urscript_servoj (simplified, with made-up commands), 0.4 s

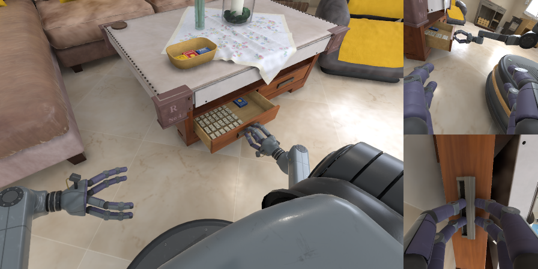R joints -11 6 52 78 106 -54 -103, 514 -613 51, 100 0 -9, 9 0 100, 14, tips 22 -17 175, 22 16 175, -22 16 175, -22 -17 176. L joints 1 23 -10 106 93 -93 30, 474 42 190, -22 -91 -34, -95 12 29, 151, tips 22 88 176, 22 -88 176, -22 -88 176, -22 88 176. Torso joints 115. Camera 114 -42 820, 53 -34 -78, -55 -84 0
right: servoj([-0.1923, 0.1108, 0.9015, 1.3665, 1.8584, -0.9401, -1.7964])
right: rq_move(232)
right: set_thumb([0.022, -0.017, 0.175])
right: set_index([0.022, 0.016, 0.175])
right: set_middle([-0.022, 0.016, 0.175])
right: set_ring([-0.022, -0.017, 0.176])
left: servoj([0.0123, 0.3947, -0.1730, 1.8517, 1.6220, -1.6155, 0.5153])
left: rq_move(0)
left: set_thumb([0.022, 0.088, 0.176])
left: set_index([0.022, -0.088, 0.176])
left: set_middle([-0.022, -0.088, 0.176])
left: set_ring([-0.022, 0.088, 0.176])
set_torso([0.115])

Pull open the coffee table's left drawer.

right: servoj([-0.2810, 0.0794, 0.9478, 1.4184, 1.9106, -0.9931, -1.8098])
right: rq_move(255)
right: set_thumb([0.022, 0.003, 0.166])
right: set_index([0.022, -0.013, 0.160])
right: set_middle([-0.022, -0.013, 0.160])
right: set_ring([-0.022, 0.013, 0.161])
left: servoj([0.0119, 0.3947, -0.1730, 1.8512, 1.6217, -1.6152, 0.5141])
